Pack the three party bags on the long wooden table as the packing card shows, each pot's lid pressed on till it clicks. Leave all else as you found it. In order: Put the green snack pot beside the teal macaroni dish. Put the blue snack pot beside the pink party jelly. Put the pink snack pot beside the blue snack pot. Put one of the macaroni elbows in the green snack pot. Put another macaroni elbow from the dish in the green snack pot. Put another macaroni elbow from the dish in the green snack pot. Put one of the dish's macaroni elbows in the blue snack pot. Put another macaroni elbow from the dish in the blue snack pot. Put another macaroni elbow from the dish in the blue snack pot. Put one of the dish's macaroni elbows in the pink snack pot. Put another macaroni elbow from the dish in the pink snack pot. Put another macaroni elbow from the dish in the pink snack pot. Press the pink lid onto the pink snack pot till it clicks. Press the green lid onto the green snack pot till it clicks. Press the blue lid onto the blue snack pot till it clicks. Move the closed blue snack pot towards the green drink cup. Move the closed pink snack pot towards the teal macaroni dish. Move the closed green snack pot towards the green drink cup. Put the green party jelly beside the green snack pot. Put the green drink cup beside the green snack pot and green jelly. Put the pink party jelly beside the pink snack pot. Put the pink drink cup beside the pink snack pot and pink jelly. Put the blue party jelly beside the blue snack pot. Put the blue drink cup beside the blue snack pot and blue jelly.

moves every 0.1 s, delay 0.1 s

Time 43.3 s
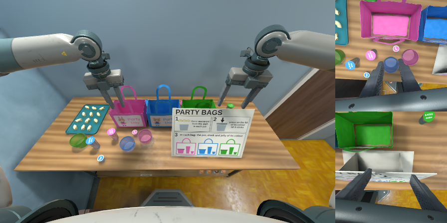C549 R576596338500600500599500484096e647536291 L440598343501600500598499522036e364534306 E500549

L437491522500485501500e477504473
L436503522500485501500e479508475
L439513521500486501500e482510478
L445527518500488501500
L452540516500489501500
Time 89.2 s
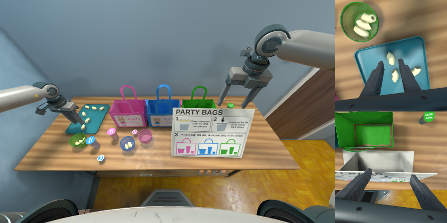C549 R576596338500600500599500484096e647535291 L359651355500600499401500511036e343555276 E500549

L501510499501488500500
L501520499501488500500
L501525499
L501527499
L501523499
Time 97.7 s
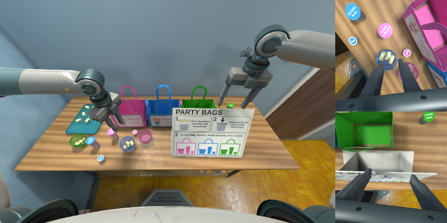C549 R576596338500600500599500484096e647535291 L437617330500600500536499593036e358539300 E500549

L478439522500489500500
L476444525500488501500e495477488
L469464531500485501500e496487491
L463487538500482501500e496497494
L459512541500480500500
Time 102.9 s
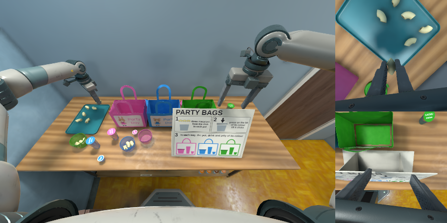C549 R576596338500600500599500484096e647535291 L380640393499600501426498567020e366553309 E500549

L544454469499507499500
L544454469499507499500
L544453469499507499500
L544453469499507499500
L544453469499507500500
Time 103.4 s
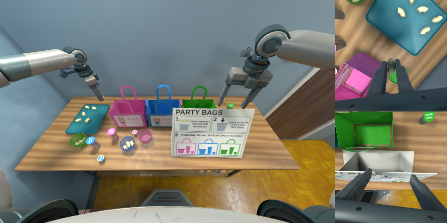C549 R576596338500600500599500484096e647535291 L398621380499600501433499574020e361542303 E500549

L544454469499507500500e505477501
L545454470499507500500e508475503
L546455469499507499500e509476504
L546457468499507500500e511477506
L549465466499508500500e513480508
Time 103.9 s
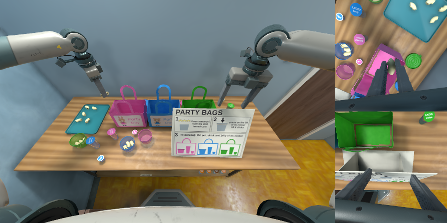C549 R576596338500600500599500484096e647535291 L416602368499600501440498580020e361532301 E500549

L553478464499508500500e516483512
L556490462499509499500
L558496461499509499500
L558501460499509499500
L558505460499509499500
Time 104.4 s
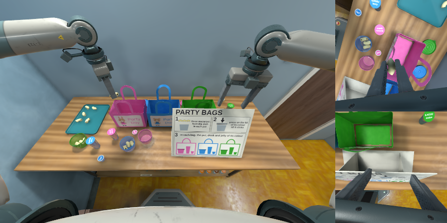C549 R576596338500600500599500484096e647535291 L438593353499600501450498587020e367525305 E500549

L551518464499508499500e527497523
L540536471499506499500e523509523
L529552478499505499500
L522561483
L519564486500503499500
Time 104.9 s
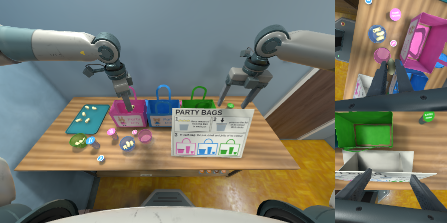C549 R576596338500600501599500484096e647535291 L457603339499600501460499592020e376526314 E500549

L518565486500503499500e517536520
L518564486500503500500
L516564487501503500500
L514558489
L510548492501502499500
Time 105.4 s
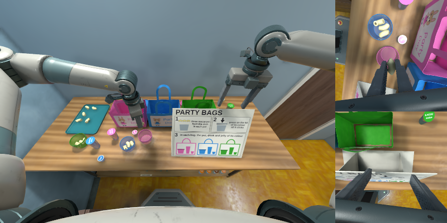C549 R576596338500600501599500484096e647535291 L465633333499600500464500593020e385545324 E500549

L506533495
L502518497
hold
hold
hold
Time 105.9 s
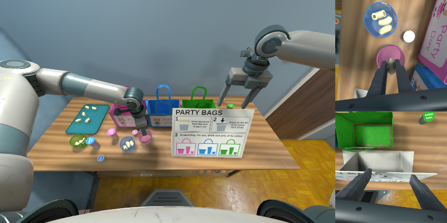C549 R576596338500600501599500484096e647535291 L468644332500600501466499594020e387551325 E500549

L500508499e504504502
L500519499e504509503
L499532499
L499540499
L499537500
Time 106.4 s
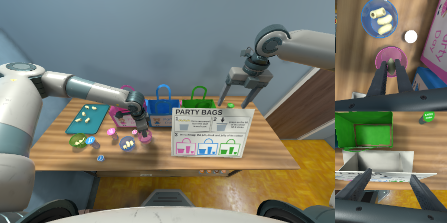C549 R576596338500600500599500484096e647535291 L468651332500600500466500594020e388553326 E500549

L500529499500500500510
L499517499500500500506
hold
hold
L500500499
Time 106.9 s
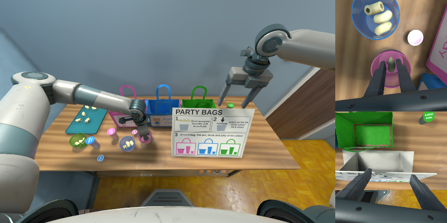C549 R576596338500600500599500484096e647535291 L468661332499600500466500594026e389561326 E500549

hold
hold
L500487499
L499472499
L499453499e493469498
L497440500e492459496
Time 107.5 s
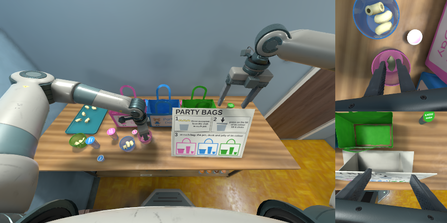C549 R576596338500600500599500484096e647535291 L468657332500600500466500594026e389559326 E500549

L494432501e489454493
L488430502e485454488
L483430503e480457483
L478431505499500500510e478459479
L476431505e476462476
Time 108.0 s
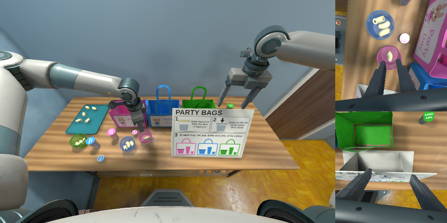C549 R576596338500600500599500484096e647535291 L465631333500600501466499594026e383542322 E500549

L474432506e478464475
L472433506
L469437508
L457453511
L445471515500499500500
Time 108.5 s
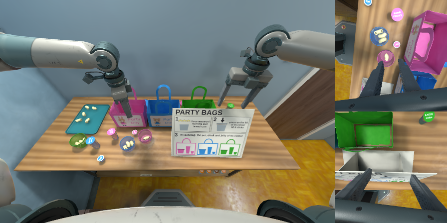C549 R576596338500600500599500484096e647535291 L454603336500600500466500594036e373527311 E500549

L435488517e464508464
L431499518e466513465
L432512518e470517468
L435523517
L438531516
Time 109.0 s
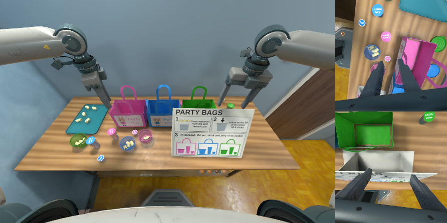C549 R576596338500600500599500484096e647535291 L429597344501600500465501594036e358529296 E500549

L440534516
L440536516
L439537516501499501500e487519483
L439537516
L440536516
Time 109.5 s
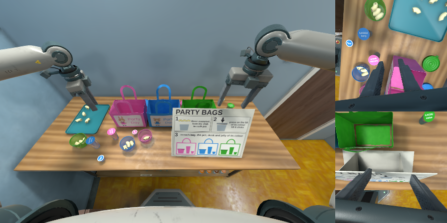C549 R576596338500600501599500484096e647535291 L403611352501600499465501594036e349539286 E500549

L440536516
L440536516
L440536517
L441536517
L441535516501499501500e502512505
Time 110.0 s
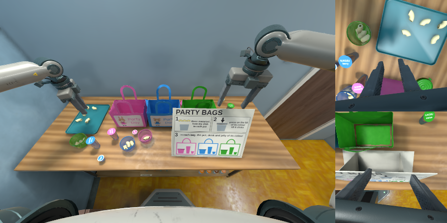C549 R576596338500600501599500484096e647535291 L378627360501600499464501593036e346547281 E500549

L441535516e505510511
L441535516e507512515
L443534517
L451529514
L462522512
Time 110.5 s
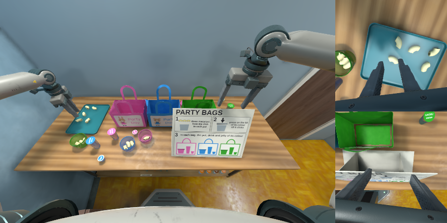C549 R576596338500600501599500484096e647535291 L353642367501600499463501593036e347552285 E500549

L478512507
hold
hold
hold
L501499499
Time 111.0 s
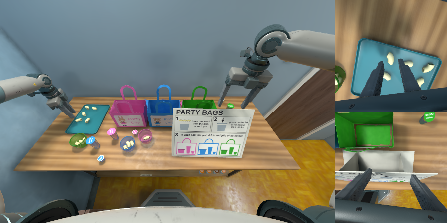C549 R576596338500600501599500484096e648535291 L343648370501600500463500593036e349556288 E500549

hold
hold
hold
L502498499
hold
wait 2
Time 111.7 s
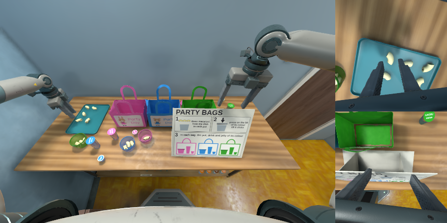C549 R576596338500600500599500484096e647535291 L343648370500600500463500593036e349555288 E500549

L501502498500496500500
L501506497500493500500
L501516497500490500500
L501524497500490500500
L501528497500493500500
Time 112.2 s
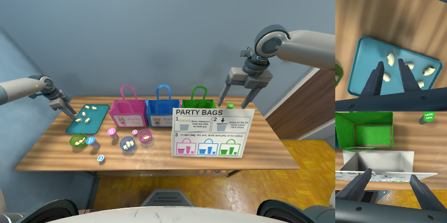C549 R576596338500600500599500484096e647535291 L343652370500600500456500590036e349556288 E500549

L501528498500496500500
L500523499
L500519499
L500512499
hold
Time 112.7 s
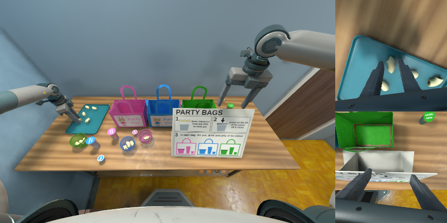C549 R576596338500600500599500484096e647535291 L343662369500600500452500587036e351562290 E500549

hold
L501499499500500500481
hold
hold
hold
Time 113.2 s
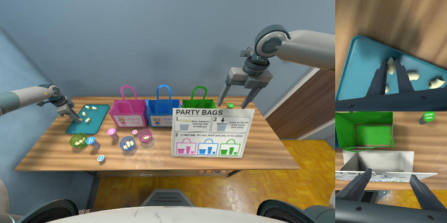C549 R576596338500600500599500484096e647535291 L343664369501600500452500587021e352562291 E500549

L501496499
L501486499500500500496
L502473498
L506456497
Re499502502 L513444495e492474489
L528443491
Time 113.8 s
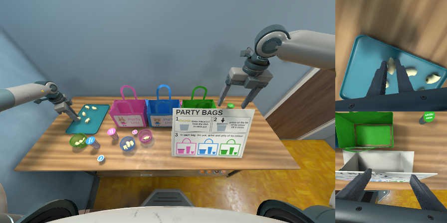C549 R576596338500600500599500484096e648535291 L344657369500600500452500588020e350559289 E500549

L542449486
L553457483
L557460482
L559462482
L559462481e500486499
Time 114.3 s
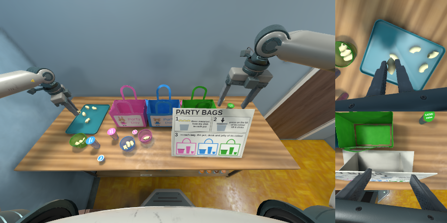C549 R576596338500600500599500484096e647536291 L360636364500600501452499587020e346550282 E500549

L559462481e502484502
L560461481
L560462481
L560462482
L560462482
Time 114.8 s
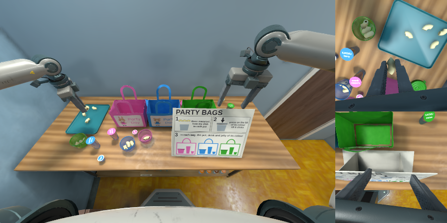C549 R576596338500600500599500484096e647536291 L384620357500600501452499587020e345544281 E500549

L560462481e512481518
L560461482e515478521
L559462481e517478523
L559462481e520476525
L560464481
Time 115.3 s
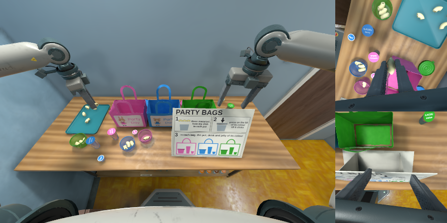C549 R576596338500600500599500484096e647536291 L409605349500600500451500587020e350536287 E500549

L562471481
L564482480
L565495479e534484536
L564509480e535489537
L556527482e534499536
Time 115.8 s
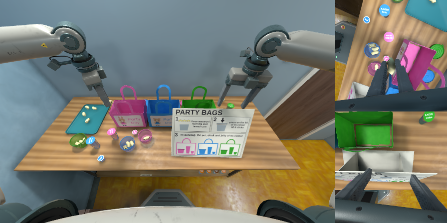C549 R576596338500600500599500484096e647536291 L434594341500600500451500587020e361527299 E500549

L547543485
L538555487
L534561488
L531563489
L530563489e529535529
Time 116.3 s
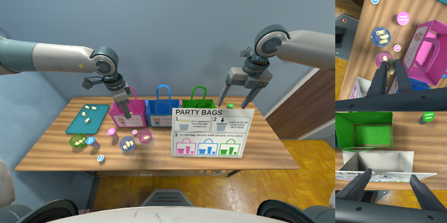C549 R576596338500600500599500484096e647536291 L454612335500600499452500587020e373531313 E500549

L529563490e530535527
L527561490
L522553492
L517540493
L509524495
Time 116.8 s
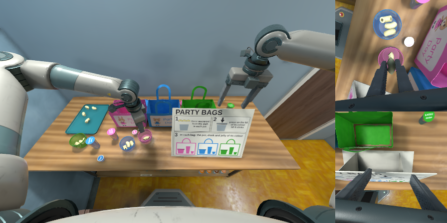C549 R576596338500600500599500484096e647535291 L466638331500600499451501587020e385545324 E500549

L504511497
hold
hold
hold
hold
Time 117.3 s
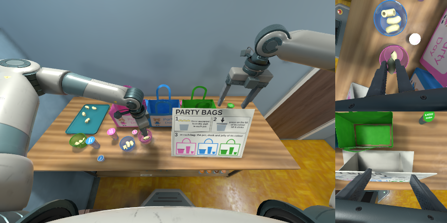C549 R576596338500600501599500484096e647535291 L469644330501600500452500587020e388550326 E500549

hold
L499499499
L498499499
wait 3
L499506500
L499514500
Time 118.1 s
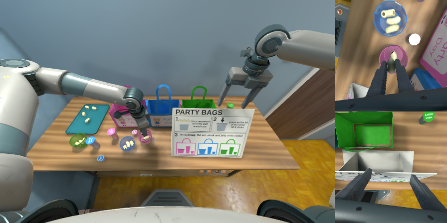C549 R576596338500600500599500484096e647535291 L468644330501600500452500587020e387550325 E500549

L499523499
L499528499501500501500e505518503
L499526498e505516503
L499521499501500500510e505512502
L499513499500500500506
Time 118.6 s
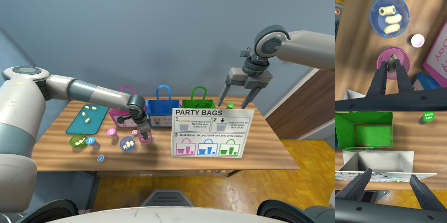C549 R576596338500600500599500484096e647535291 L468654330500600500452500587021e389556326 E500549

hold
hold
hold
hold
L500487499
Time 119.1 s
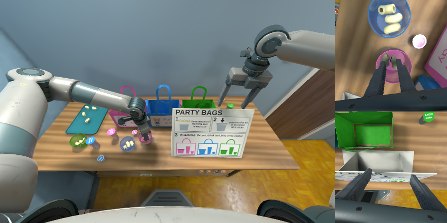C549 R576596338500600500599500484096e647536291 L468656331500600500452500587026e389558326 E500549

L499474499
L497455500
L494443501500499500500
L488436503500497500500e483458488
L482434505500496500510e479455483
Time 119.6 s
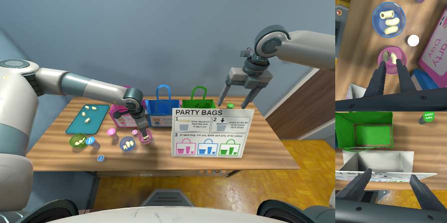C549 R576596338500600500599500484096e647536291 L467642331500600500451500587026e387550325 E500549

L477434506500495500500
L475434507500495500500
L474435507500495500500
L474435508500494500500
L472437508499494501500e480470475
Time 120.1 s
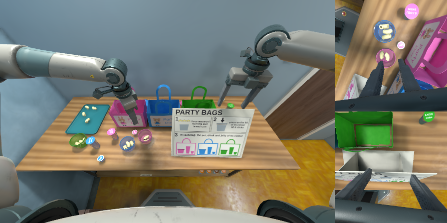C549 R576596338500600500599500484096e647536291 L458614334500600501445500583036e377533316 E500549

L468441509499493501500e480474474
L458458513500491501500e475485471
L446478517500488500500e469500468
L437497519500486500500e467510467
L435509520500486500500
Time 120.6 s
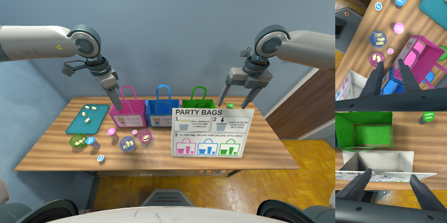C549 R576596338500600500599500484096e647536291 L441596340500600500435500576036e366525304 E500549

L437520519500486501500
L441530518500487501500
L444536518500487501500
L445539517501488501500
L445539517501488501500
